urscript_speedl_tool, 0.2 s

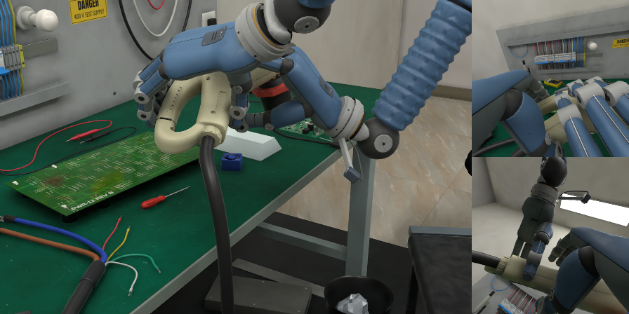R -27 317 1078, -98 10 16, -13 -97 -18, 101, tips 27 12 198, 37 139 200, 7 139 200, -22 140 194. L -74 338 1030, -12 89 44, 97 19 -13, 114, tips 23 -6 198, 36 -145 200, 7 -147 199, -22 -144 193. Camera 600, -1 39 92, 100 2 0

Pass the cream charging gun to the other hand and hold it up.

speedl(in_tool([0.006, 0.003, 0.036, 0.00, 0.00, 0.00]), a=5) # right
rq_move(102) # right
set_thumb([-0.005, 0.015, 0.000]) # right
set_index([0.000, -0.016, 0.000]) # right
set_middle([0.000, -0.016, 0.000]) # right
set_ring([0.000, -0.016, 0.000]) # right
speedl(in_tool([0.000, 0.000, 0.000, 0.00, 0.00, 0.00]), a=5) # left
rq_move(90) # left
set_thumb([0.000, 0.000, 0.000]) # left
set_index([0.000, 0.000, 0.000]) # left
set_middle([0.000, 0.000, 0.000]) # left
set_ring([0.000, 0.000, 0.000]) # left
